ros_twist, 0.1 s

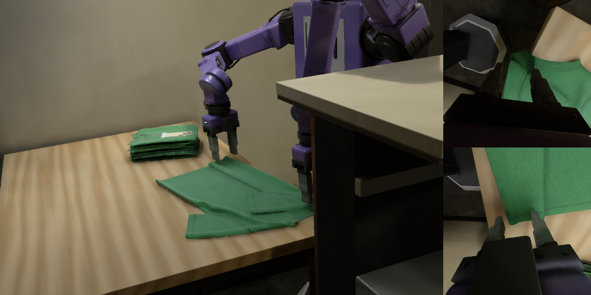R 392 -123 36, -5 -1 -100, 98 20 -5, 51. L 315 261 36, -5 -1 -100, 98 20 -5, 52. Base. Camera 870 1194 526, -32 -89 -32, -93 36 -8

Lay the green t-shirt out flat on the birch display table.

right_twist: {linear: {x: -0.020, y: -0.002, z: 0.042}, angular: {x: -0.07, y: 0.24, z: 0.00}}
right_gripper: {position: 0.051}
left_twist: {linear: {x: -0.020, y: -0.002, z: 0.046}, angular: {x: -0.04, y: 0.23, z: 0.00}}
left_gripper: {position: 0.052}
cmd_vel: {linear: {x: 0.000, y: 0.000}, angular: {z: 0.00}}
